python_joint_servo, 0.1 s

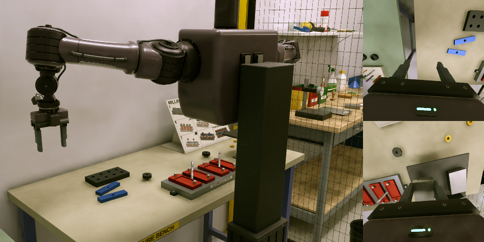R joints 92 79 -106 78 -75 3 92, 431 -545 1048, 1 0 -100, -4 -100 0, 50. L joints 112 67 -121 97 -78 7 118, 464 391 1104, 0 0 -100, -1 -100 0, 72. Torso joints 905. Base. Camera -705 873 1500, 71 -66 -25, -67 -74 1
right.servo_j([1.598, 1.372, -1.848, 1.363, -1.317, 0.057, 1.613])
right.gripper.move(0.050)
left.servo_j([1.949, 1.171, -2.114, 1.696, -1.360, 0.120, 2.064])
left.gripper.move(0.072)
torso.move(0.905)
base.move(0.000, 0.000, 0.000)

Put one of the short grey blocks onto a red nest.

right.servo_j([1.584, 1.398, -1.817, 1.544, -1.337, 0.005, 1.745])
right.gripper.move(0.040)
left.servo_j([1.947, 1.169, -2.114, 1.693, -1.358, 0.122, 2.063])
base.move(0.000, 0.000, 0.001)
